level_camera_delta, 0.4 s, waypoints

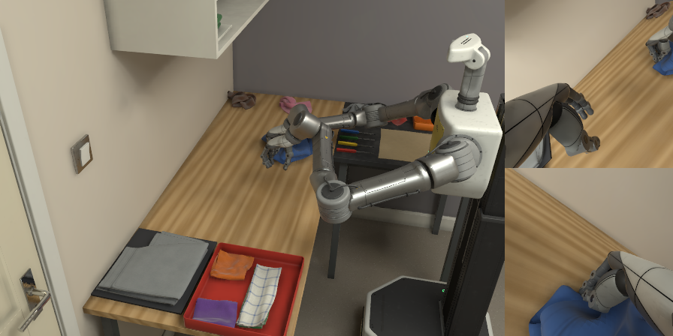R 103 1175 2033, 0 100 0, -91 0 41, 0, tips 18 45 132, 26 51 135, 7 53 136, -11 51 131. L 99 1002 1641, 0 100 0, 88 0 -48, 43, tips 14 -21 134, 25 -80 135, 6 -80 135, -11 -81 132. Base. Camera 1195, 0 53 85, 100 0 0

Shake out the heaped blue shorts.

R500494498t505536479i491476487m498486491r500501500 L500500500499499500499t500500500i500500500m500500500r500500500 B500499500
